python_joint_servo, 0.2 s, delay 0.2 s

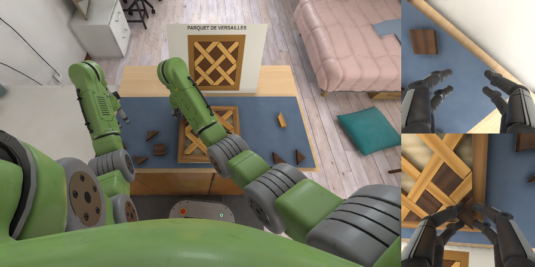R joints -38 32 10 63 121 140 67, 506 107 72, 1 -10 -99, -10 99 -10, 13, tips 19 -15 146, 18 14 146, -18 15 146, -18 -15 146. L joints 27 -5 51 62 126 139 -38, 466 395 68, 0 0 -100, 74 67 0, 59, tips 18 37 147, 18 -38 147, -18 -37 147, -18 37 147. Torso joints 750. Base. Head 5 64. Camera 95 8 755, 43 4 -90, 9 -100 0
right.servo_j([-0.664, 0.566, 0.178, 1.103, 2.111, 2.440, 1.169])
right.gripper.move(0.013)
right.move_thumb(0.019, -0.015, 0.146)
right.move_index(0.018, 0.014, 0.146)
right.move_middle(-0.018, 0.015, 0.146)
right.move_ring(-0.018, -0.015, 0.146)
left.servo_j([0.471, -0.093, 0.899, 1.088, 2.207, 2.431, -0.665])
left.gripper.move(0.059)
left.move_thumb(0.018, 0.037, 0.147)
left.move_index(0.018, -0.038, 0.147)
left.move_middle(-0.018, -0.037, 0.147)
left.move_ring(-0.018, 0.037, 0.147)
torso.move(0.750)
base.move(0.000, 0.000, 0.000)
head.move(0.095, 1.122)

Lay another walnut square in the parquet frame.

right.servo_j([-0.670, 0.540, 0.199, 1.129, 2.086, 2.468, 1.152])
right.gripper.move(0.000)
right.move_thumb(0.018, -0.006, 0.143)
right.move_index(0.018, 0.001, 0.141)
right.move_middle(-0.018, 0.003, 0.142)
right.move_ring(-0.018, -0.001, 0.141)
left.servo_j([0.476, -0.121, 0.920, 1.107, 2.201, 2.443, -0.678])
left.move_thumb(0.018, 0.038, 0.147)
left.move_middle(-0.018, -0.038, 0.147)
base.move(-0.057, -0.006, -0.002)
